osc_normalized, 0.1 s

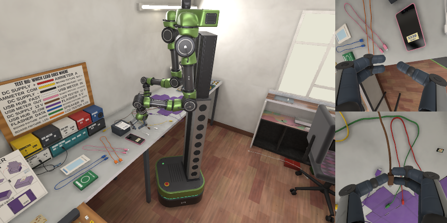R 302 -342 902, 13 -9 -99, 25 -96 11, 6, tips 0 -13 127, 12 10 129, -12 10 130. L 395 158 962, 40 7 -91, -85 -34 -40, 22, tips 0 20 129, 12 -19 131, -12 -19 130. Base. Camera 353 1277 1757, -15 -85 -50, -99 16 2

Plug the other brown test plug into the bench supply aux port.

[-0.004, 0.005, 0.000, 0.000, 0.000, 0.000, 1.00, 0.000, 0.000, 0.000, 0.000, 0.000, 0.000, 0.000, 0.000, 0.000, -0.070, -0.131, -0.066, -0.003, 0.069, 0.035, 0.66, 0.000, 0.000, 0.000, 0.000, 0.000, 0.000, 0.000, 0.000, 0.000, 0.000, 0.000, 0.000]
